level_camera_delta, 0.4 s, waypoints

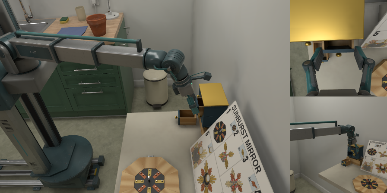R 147 628 706, 37 93 -2, -6 0 -100, 68. Camera 1619, -6 62 78, 100 9 0

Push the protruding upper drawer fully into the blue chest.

R483499501500499500500
